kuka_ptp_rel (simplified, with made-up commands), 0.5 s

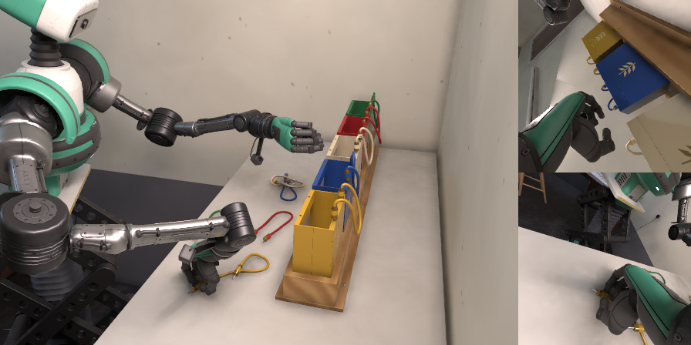R joints 45 72 -51 97 110 -92 -108, 363 -331 -5, -1 -1 -100, -60 80 0, 1, tips 18 35 106, 19 57 106, 6 45 63, -10 43 56, -22 42 51. L joints 54 13 -47 84 46 -18 -91, 678 -85 209, 98 -18 -3, 17 98 -4, 10, tips 18 -29 106, 18 -65 107, 7 -43 74, -10 -40 66, -21 -39 59. Torso joints 248. Base. Camera 388 -1157 641, 11 90 -42, 99 -12 -1

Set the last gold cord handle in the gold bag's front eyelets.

R: PTP_REL {A1 -15.08, A2 -6.63, A3 20.84, A4 0.07, A5 -7.50, A6 -7.38, A7 2.22}
R: GRIP(0.0)
L: GRIP(10.4)
